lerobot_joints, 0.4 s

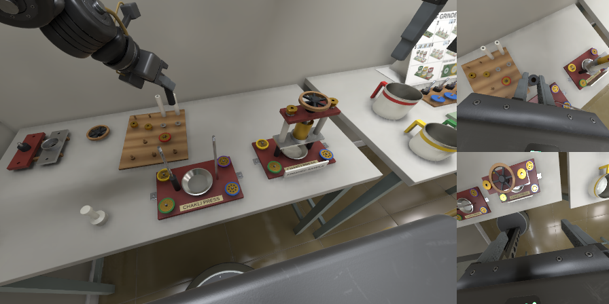R joints -1 147 19 107 -80 58 124, 358 -427 409, 0 0 -100, 0 -100 0, 110. L joints 116 23 -92 105 -62 -1 -45, 582 31 281, 45 -42 -79, -68 -73 0, 19. Torso joints 665. Base. Camera 124 -18 535, 61 -15 -78, -24 -97 0
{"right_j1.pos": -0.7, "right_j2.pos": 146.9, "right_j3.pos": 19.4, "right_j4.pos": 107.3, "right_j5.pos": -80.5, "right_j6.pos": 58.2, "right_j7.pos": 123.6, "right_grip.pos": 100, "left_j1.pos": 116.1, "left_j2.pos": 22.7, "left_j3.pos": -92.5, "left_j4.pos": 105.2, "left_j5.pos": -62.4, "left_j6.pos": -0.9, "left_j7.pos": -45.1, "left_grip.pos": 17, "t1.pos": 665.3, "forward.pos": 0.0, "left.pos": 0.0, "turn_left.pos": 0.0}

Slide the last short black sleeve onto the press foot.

{"right_j1.pos": -0.7, "right_j2.pos": 146.7, "right_j3.pos": 19.4, "right_j4.pos": 107.5, "right_j5.pos": -80.4, "right_j6.pos": 58.0, "right_j7.pos": 123.8, "right_grip.pos": 100, "left_j1.pos": 122.5, "left_j2.pos": 14.8, "left_j3.pos": -88.6, "left_j4.pos": 117.5, "left_j5.pos": -67.5, "left_j6.pos": -2.4, "left_j7.pos": -22.0, "left_grip.pos": 10, "t1.pos": 666.2, "forward.pos": -0.2, "left.pos": 0.0, "turn_left.pos": 0.0}
